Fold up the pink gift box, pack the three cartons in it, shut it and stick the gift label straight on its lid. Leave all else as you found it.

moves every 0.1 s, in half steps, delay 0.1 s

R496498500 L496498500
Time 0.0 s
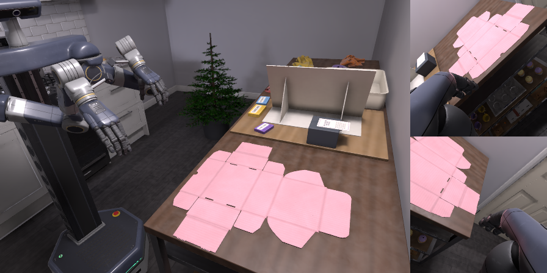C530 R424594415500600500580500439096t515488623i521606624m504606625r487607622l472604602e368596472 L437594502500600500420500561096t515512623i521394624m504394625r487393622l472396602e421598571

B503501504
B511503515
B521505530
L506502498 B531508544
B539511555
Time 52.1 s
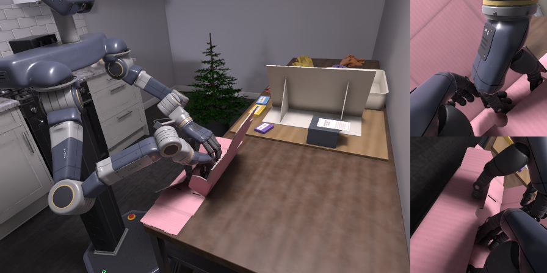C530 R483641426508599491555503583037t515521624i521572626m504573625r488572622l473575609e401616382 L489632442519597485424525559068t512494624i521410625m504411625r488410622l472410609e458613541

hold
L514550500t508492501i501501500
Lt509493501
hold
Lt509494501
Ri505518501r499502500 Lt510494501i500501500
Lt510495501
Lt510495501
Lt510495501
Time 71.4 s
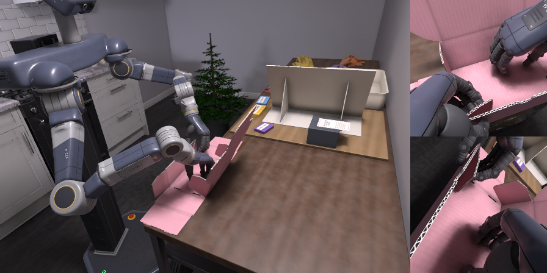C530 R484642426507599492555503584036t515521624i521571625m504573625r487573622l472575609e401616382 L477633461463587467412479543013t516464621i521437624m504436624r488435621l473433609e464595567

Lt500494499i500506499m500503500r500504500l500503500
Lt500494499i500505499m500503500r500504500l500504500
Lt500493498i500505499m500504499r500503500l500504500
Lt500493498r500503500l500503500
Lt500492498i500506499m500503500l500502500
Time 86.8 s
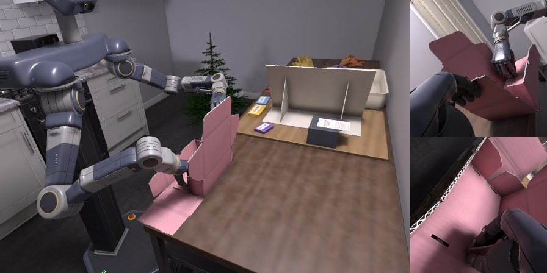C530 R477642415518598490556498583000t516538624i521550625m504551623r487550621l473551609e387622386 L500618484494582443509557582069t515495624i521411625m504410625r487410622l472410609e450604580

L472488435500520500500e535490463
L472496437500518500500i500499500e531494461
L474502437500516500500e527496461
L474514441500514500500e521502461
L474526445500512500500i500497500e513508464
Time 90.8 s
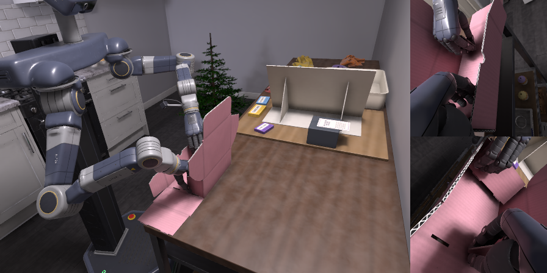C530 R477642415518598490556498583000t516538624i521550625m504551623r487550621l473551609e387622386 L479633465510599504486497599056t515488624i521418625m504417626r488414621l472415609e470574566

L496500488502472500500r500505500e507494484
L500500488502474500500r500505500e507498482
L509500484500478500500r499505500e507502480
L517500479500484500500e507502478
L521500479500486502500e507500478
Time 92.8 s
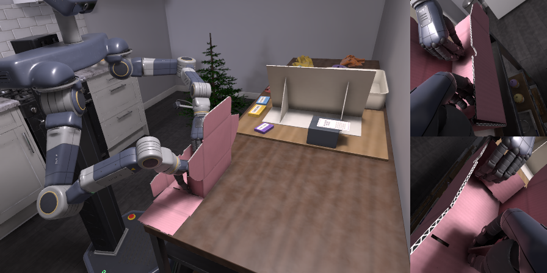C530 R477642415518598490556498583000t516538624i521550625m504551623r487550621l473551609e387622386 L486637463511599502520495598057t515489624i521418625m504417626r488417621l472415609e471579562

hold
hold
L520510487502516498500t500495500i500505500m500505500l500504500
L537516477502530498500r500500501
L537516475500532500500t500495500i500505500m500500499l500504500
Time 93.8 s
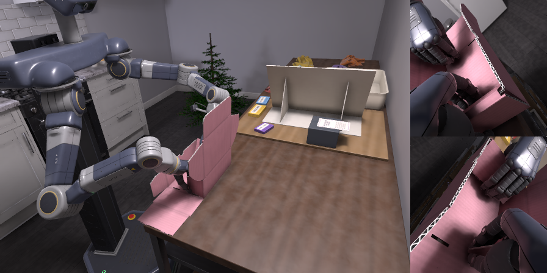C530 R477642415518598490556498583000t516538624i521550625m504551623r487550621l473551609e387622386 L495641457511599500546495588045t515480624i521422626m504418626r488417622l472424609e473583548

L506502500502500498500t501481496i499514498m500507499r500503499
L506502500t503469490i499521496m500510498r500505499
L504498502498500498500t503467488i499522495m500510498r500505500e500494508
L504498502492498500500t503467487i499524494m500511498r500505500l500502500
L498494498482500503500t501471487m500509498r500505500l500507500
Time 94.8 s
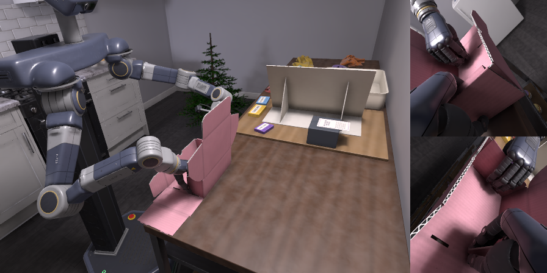C530 R477642415518598490556498583000t516537624i521550625m504551623r487549621l473551609e387622386 L498641461508597477545518588005t517460621i521442624m504439623r488430620l472435610e468593558

L498496494482500507500t501473487i499516494m500505499l501503499e488520510
L498494494490500504500t501472486i499515494r500503500
L498494492506500500500t501471485r500503500
L498494488520500497500r500503500l501502500
L496496486528500495500m500504498r500503500
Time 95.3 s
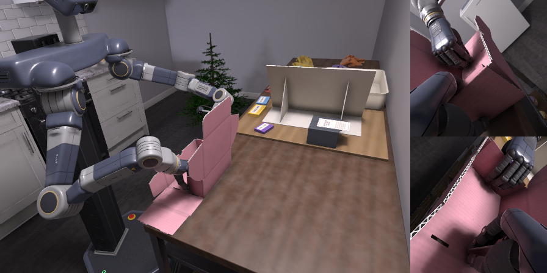C530 R477642415518598490556498583000t516537624i521550625m504551623r487549621l473551609e387622386 L498641461507597478546517587004t517461622i522443624m504440623r488435621l473436609e469592557

L496498486530500495500t500472486r500503499l500501500
L496498486528500493500r500503499
L496498488526500491500t500470485i498516493m500505498l499501500
hold
L498498492504500498500
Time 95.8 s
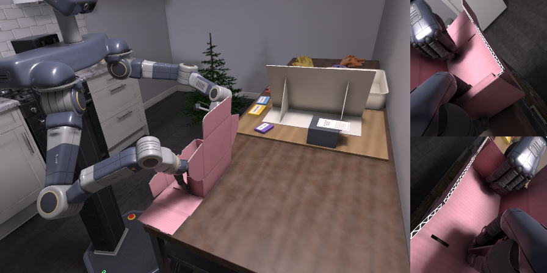C530 R477642415518598490556498583000t516537624i521550625m504551623r487549621l473551609e387622386 L498641460513599501546493589004t516461623i519443624m504442622r488439620l472438609e473583549

Lt501469484r500501500l500501500
hold
L498498492498500500500t500472487i501515495l500501500
L498498494486500498500t499479491i502511497m500502500r500500501e495508520
L498496496474498497500t498483493i502508497m500501500r500499501
L498496498468498497500t497486495i501506498
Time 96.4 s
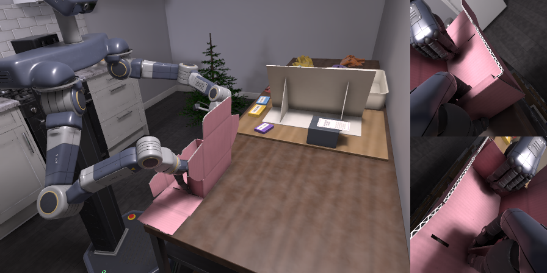C530 R477642415518598490556498583000t516537624i521550625m504551623r487549621l473551609e387622386 L498641460514599494546499589004t516462623i521443625m504441623r488439620l472439609e471585554

L498496498466498497500t496488495i500505498m500500499
L498494498466498497500t496490496i499503499
L498494500466498497500t496491497i499502499
L500494500466496497500t497492497m501500500e463552531
L500494500468496497500i500501499l501503499
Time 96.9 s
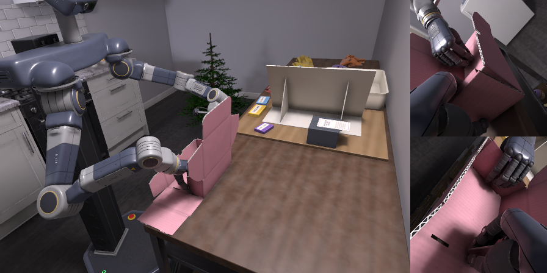C530 R477642415518598490556498583000t516537624i521550625m504551623r487549621l473551609e387622386 L498640460517592465544524586007t514464624i521444624m504440622r488438621l472436610e462599565

L502494500480498497500m500498502
Li500499501l501503499
L502494498496498500500t499490497i500499501l500502500
Ll500503500
L502496500
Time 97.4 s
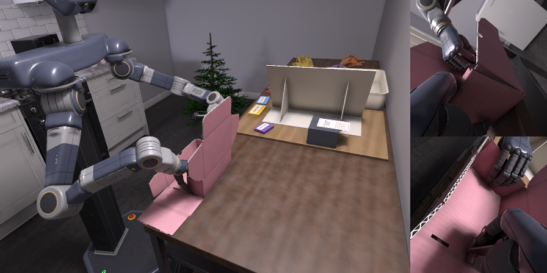C530 R477642415518598490556498583000t516538624i521550625m504551623r487550621l473551609e387622386 L498640460518588456544533584010t513466624i521443625m504438624r488438621l473433610e460603566

L502500500494496498500r499500500
L500506502486492490500t500490497l499504499
L498510502482490485500l499503499
L498514502482492487500r500501500l500503499
L498518502486494492500l500503500
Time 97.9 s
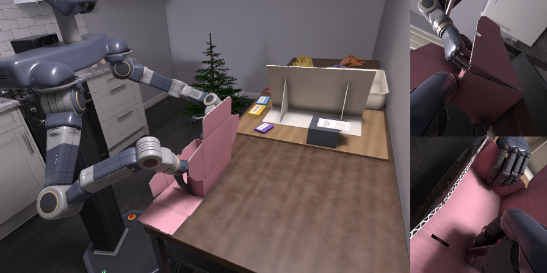C530 R477642415518598490556498583000t516538624i521550625m504551623r487550621l473551609e387622386 L498640460528581449543537582010t513466624i521442625m504438624r487436622l472430609e454609569

L500524502i500499500l500503500
L498528502r501503499l500503500
L500534502t503489497i500504499l501503500
L500538502
L500542502r500502499l501502500
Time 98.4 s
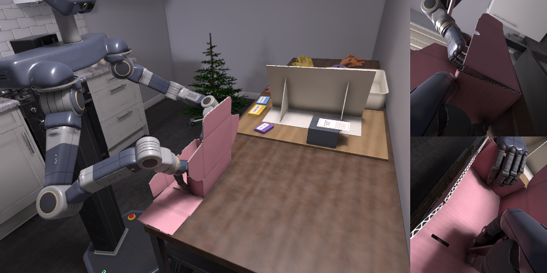C530 R477642415518598490556498583000t516538624i521550625m504551623r487550621l473551609e387622386 L498641460529581448541538583010t513466624i521443625m504438624r488436622l472428609e453611569

L500544502
R498532500 Ll501501500
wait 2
L500544502r500502499l501501500
L500546502
L500548502
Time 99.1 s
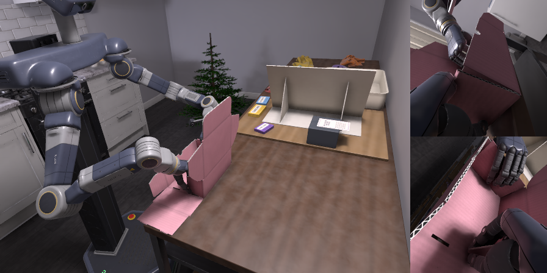C530 R477642415518598490556498583000t516538624i521550625m504551623r487550621l473551609e387622387 L498641460529581449540539583009t512465623i521443625m504438624r487434622l472425609e452611569

hold
hold
L500550502
hold
hold
Lr501502500l501501500
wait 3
L500536502
L498524502
L498512502
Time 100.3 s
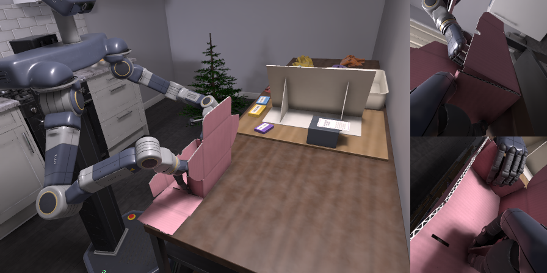C530 R477642415518598491556498583000t516538624i521550625m504551623r487550621l473551609e387622386 L498641460529581450540538584009t512465623i521443625m504438624r488434622l472424609e453611569

L496502502496506494500
L496498500504506500500
R496532498 L498496498516508507500
L498496496522510513500e545448481
L500496494526510515500i499503499r500502499
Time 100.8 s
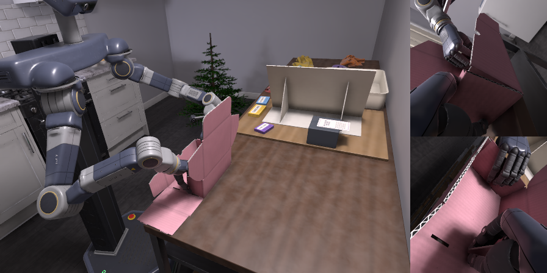C530 R477642415518598490556498583000t516538624i521550625m504551623r487550621l473551609e387622386 L498640461522588459542529586007t513463623i521443625m504438624r488436622l472425609e459603567

L500496494530508515500t502491498m500501500
L500498494530508515500t501492498
L500498494530506515500i500505499
L500498492530506515500t501492497i500506498m500501500
L498498494518504509500
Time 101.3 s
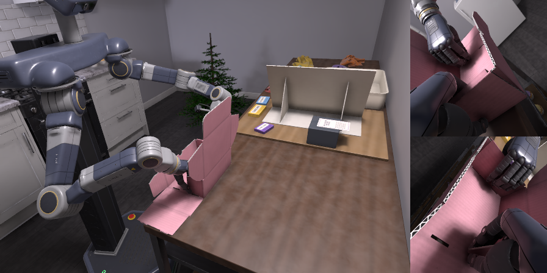C530 R477642415518598490556498583000t516538624i521550625m504551623r487550621l473551609e387622386 L498640460507599485545511588007t513463624i521443625m504439624r488437621l472425609e470590555

Lt501491497
hold
hold
L498500494502500498500t501493498i500504499
L496500490504500498500t500498500i500501500
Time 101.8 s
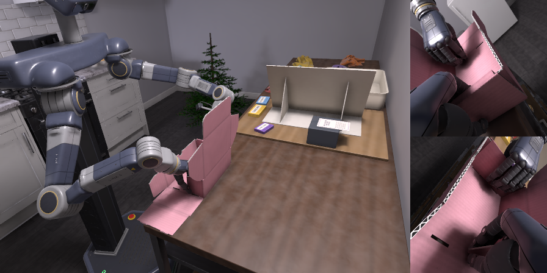C530 R477642415518598490556498583000t516538624i521550625m504551623r487550621l473551609e387622386 L498640460506599488546508589007t513463624i521443625m504440624r488437621l472425609e471588553

L494500488504500498500t500501500i500499500m500499500r500499500l500499500
L494502486504500498500t500501499i500497500m500497500r500497500l500497500
L494502486504498498500t500500499i500496500m500496500r500496500l500496500
L494504488504498498500t500499499i500496500m500495500r500495500l500495500e506488492
L496504488504500498500t502507499i500486500m500488501r500488500l500489500
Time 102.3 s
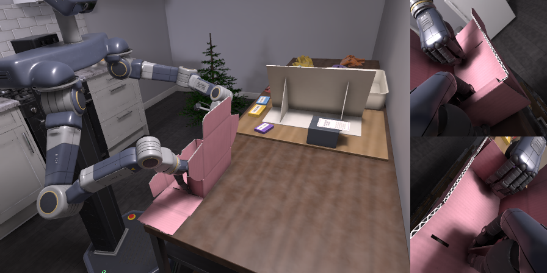C530 R477642415518598490556498583000t516538624i521550625m504551623r487550621l473551609e387622386 L496640458507599492545504589021t512473625i521438625m504436624r488433621l472421609e472586551

L496504488504500498500t503509499i500483499l501493500
Lt503508499i500484499r500495500l500497500
Lt503505499l500502500
Lt501502500i500501501l499502500
Lt500499501i500505501l500505500
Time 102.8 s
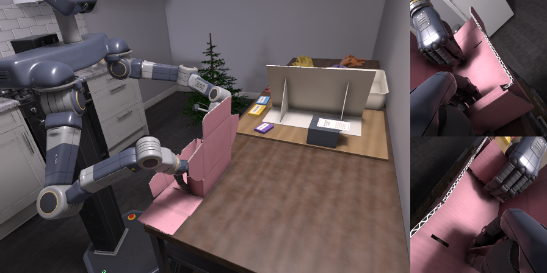C530 R477642415518598491556498583000t516538624i521550625m504551623r487550621l473551609e387622386 L496640457508599493545502589046t516484624i521420625m504425625r488424621l472416610e472585550

Lt499498501l500504500
Lt499497500i500503500l500504500
L502502498l500504500
L502504496t500499500
Lm500501500
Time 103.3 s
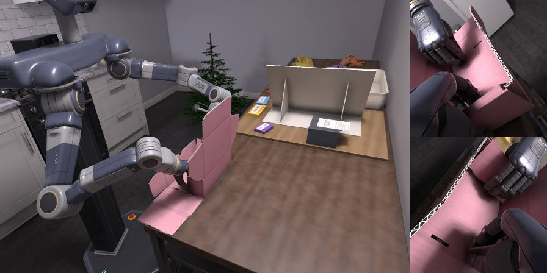C530 R477642415518598490556498583000t516538624i521550625m504551623r487550621l473551609e387622386 L496640457508599493545502589041t515481624i521425625m504425625r488424621l472422610e472585550

L502502498
hold
hold
L492490510500490500500t500507500i500493500m500493500r499493501l501493500
L483480523498482500500t500509500m500491500
L481476527496480502500t500507500m500492499l500494499
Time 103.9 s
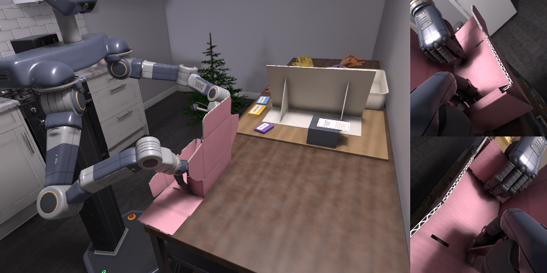C530 R477642415518598491556498583000t516538624i521550625m504551623r487550621l473551609e387622386 L494638459509599493539503592053t515487624i521419626m504419626r487419622l473417610e471585555

L479478525496478502500t500502500m500496499
L471486521504474500500m500501500
L461494517510468498500e499460532
L458498511510464498500r501501499e501454526
L460498509508464500500m500501500e502458514
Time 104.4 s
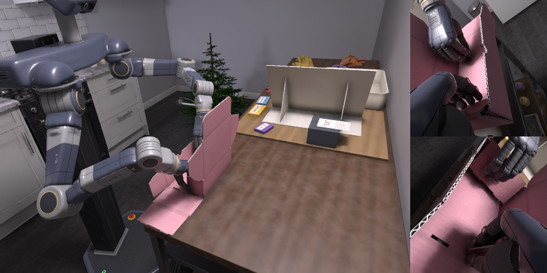C530 R477642415518598490556498583000t516538624i521550625m504551623r487550621l473551609e387622386 L486634465511599499512499599056t515489624i521418625m504417625r487416622l472415609e470577565

L466498507506466502500
L474500501504466502500r500502500
L484500495502468502500r500503500
L492498490500472500500
L496498488500472500500
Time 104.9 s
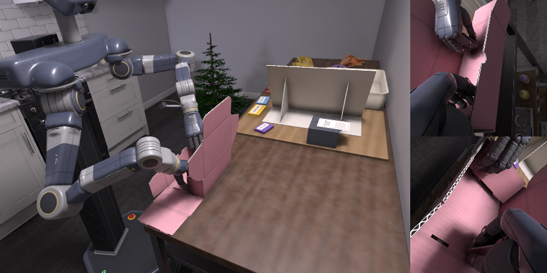C530 R477642415518598491556498583000t516538624i521550625m504551623r487550621l473551609e387622386 L479634465510599505482497598056t515489624i521418625m504417625r488417621l472415609e471572565

L498500486500472500500e507494482
L507502484500478500500r500502500
L517502481500484500500
L521500479500486500500r499501501
L521500481500488500500
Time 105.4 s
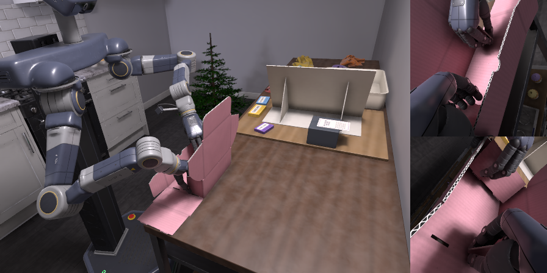C530 R477642415518598490556498583000t516538624i521550625m504551623r487550621l473551609e387622386 L482634461509599507463497593057t515490624i521418625m504417625r488418621l472415609e473572559

L514500488500492500500
L506502494l500503500
Lt500492500i500503500m500502500r500501500l500506500
Lt500485499i500506499m500503499r500502499
Lt501481498i500508499m500504499
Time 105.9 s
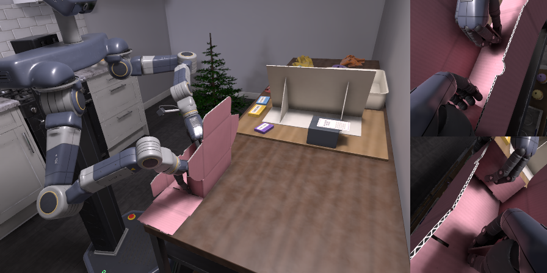C530 R477642415518598490556498583000t516538624i521550625m504551623r487550621l473551609e387622386 L483634459508599507460497592054t515490624i521422625m504420625r488419622l473419609e473572557

L502500498500498500500t500485499i500504500m500502500l500503501
L504500498500494500500t500489499m500502500
L506500498500492500500t499493500i500498501m500500501l500502501
L506500500500492500500t499495500i500498500l499501500
L506500500500492500500t499496500i500497500m500499500l499500500
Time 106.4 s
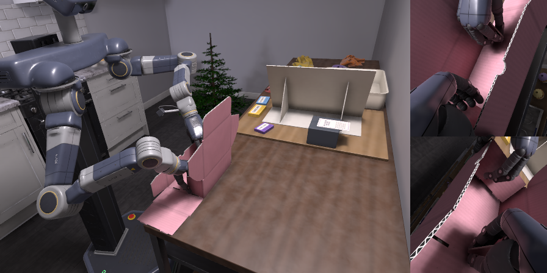C530 R477642415518598490556498583000t516538624i521550625m504551623r487550621l473551609e387622386 L484634460508599508456496590052t516489624i521424625m504421625r488420621l474418609e473572557

L508500502500492500500t499496500m500499500
Lt499497500
Li500499500
Lt499497500i500499500m500499500
hold
Lt499498500i500499500
L492502510500512500500
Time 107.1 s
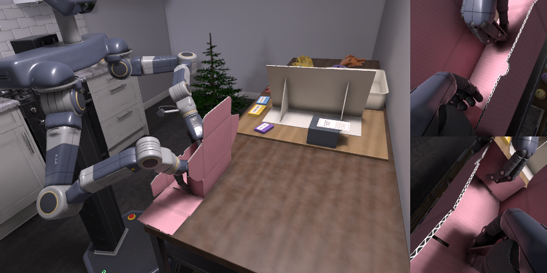C530 R477642415518598491556498583000t516538624i521550625m504551623r487550621l473551609e387622386 L484634460507599508453496588055t516490625i521421625m504419625r488420621l475417609e473572557

L479502521500528500500e491494532
L479506525500534500500i500498500m500499500r500497500l498499500e491488536
L489506522500536500500i500497500m500498500
L497508518502536502500i500498500r500497501
L500504510500524502500l499500501
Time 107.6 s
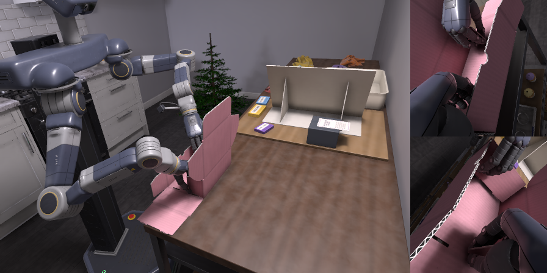C530 R477642415518598491556498583000t516538624i521550625m504551623r487550621l473551609e387622386 L481635465510599506482496598055t515488625i521418625m504418625r488416621l473415609e471571565

L500504504
L500502500500502500500r500501500
L500502500t500501500r500502500l499501500
hold
L500500498500502500500r500502500
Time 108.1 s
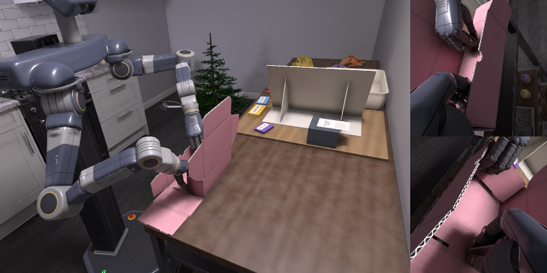C530 R477642415518598491556498583000t516538624i521550625m504551623r487550621l473551609e387622386 L481635466510599505486497599056t515489625i521418625m504418625r488415622l472415609e471571566

L502502502500506500500r499503500
L506504504502514502500
L516506501502524502500r500503499l500501500
L526508497502532500500
L534510495502536500500
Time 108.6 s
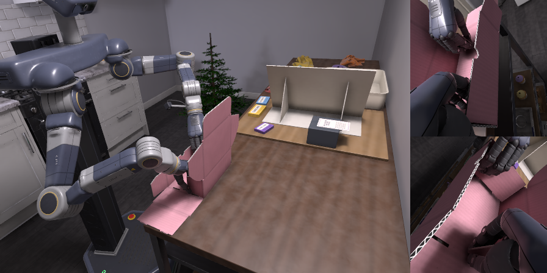C530 R477642415518598490556498583000t516538624i521550625m504551623r487550621l473551609e387622386 L484636466511599504504496600056t515489625i521418625m504418625r488418621l472416609e470574566

L532510493502534500500
L518508495502520500500l500499500
L506504498
hold
Lr500500501
